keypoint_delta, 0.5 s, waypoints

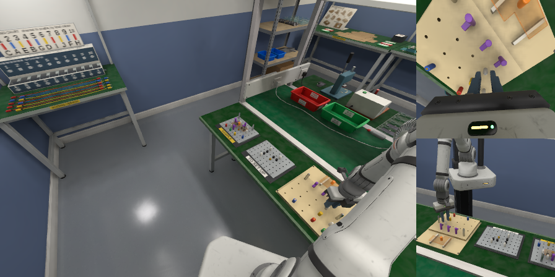R 542 743 310, -1 100 -1, 100 1 -7, 21. Base. Camera 1551, 0 72 70, 100 0 0

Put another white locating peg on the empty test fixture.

R499525499 B500500500
